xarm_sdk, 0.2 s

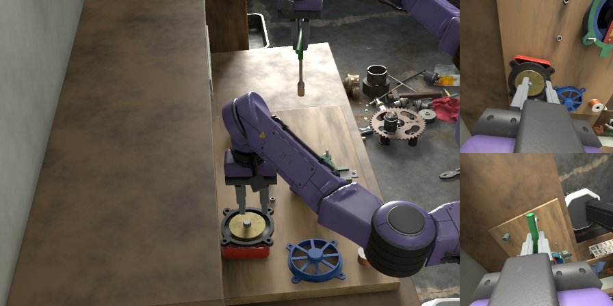R 452 -339 215, 0 0 -100, -99 17 0, 11. L 571 72 96, 0 -1 -100, -100 4 0, 32. Base. Camera 538 1027 982, 6 -78 -62, -100 -1 -7
right.set_servo_cartesian([452.2, -338.9, 214.8, 179.9, 0.1, -99.8])
right.set_gripper_position(101)
left.set_servo_cartesian([571.3, 71.7, 95.6, -179.8, -0.4, -92.3])
left.set_gripper_position(288)
base.move(0.0, 0.0, 0.0)

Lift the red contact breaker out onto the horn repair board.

right.set_servo_cartesian([452.0, -339.1, 215.7, 179.9, 0.1, -99.8])
right.set_gripper_position(0)
left.set_servo_cartesian([534.7, 29.9, 102.5, -179.8, -0.3, -90.8])
base.move(-0.2, 0.0, 0.0)
